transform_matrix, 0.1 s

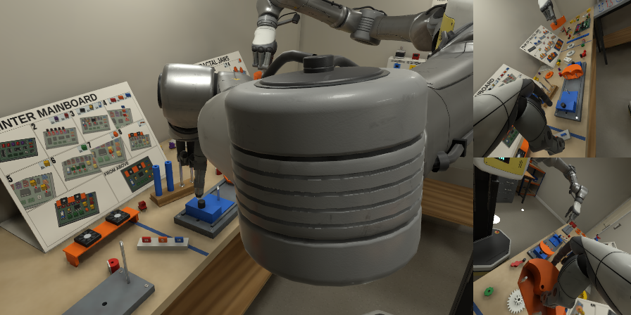R 581 -271 258, 0 0 -100, -17 99 0, 36, tips 12 13 134, 18 82 135, 7 49 68, -11 46 60. L 500 271 184, 0 0 -100, -58 81 0, 47, tips 12 -7 134, 17 -94 135, 7 -47 80, -11 -44 71. Base. Camera 167 780 533, 40 -80 -45, -90 -44 0
right matrix: -0.986 -0.168 -0.002 0.581 -0.168 0.986 0.001 -0.271 0.002 0.002 -1.000 0.258; gripper: 0.036; thumb: 0.012 0.013 0.134; index: 0.018 0.082 0.135; middle: 0.007 0.049 0.068; ring: -0.011 0.046 0.060
left matrix: -0.814 -0.581 0.002 0.500 -0.581 0.814 0.003 0.271 -0.003 0.001 -1.000 0.184; gripper: 0.047; thumb: 0.012 -0.007 0.134; index: 0.017 -0.094 0.135; middle: 0.007 -0.047 0.080; ring: -0.011 -0.044 0.071
base: 0.000 0.000 0.000

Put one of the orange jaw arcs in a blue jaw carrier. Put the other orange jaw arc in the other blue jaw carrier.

right matrix: -0.986 -0.169 -0.002 0.581 -0.169 0.986 -0.003 -0.270 0.003 -0.002 -1.000 0.258; gripper: 0.021; thumb: 0.013 0.043 0.128; index: 0.020 0.054 0.128; middle: 0.007 0.048 0.068; ring: -0.011 0.045 0.061
left matrix: -0.814 -0.580 0.002 0.500 -0.580 0.814 0.000 0.272 -0.002 -0.001 -1.000 0.183; ring: -0.011 -0.043 0.071
base: 0.007 0.052 0.079
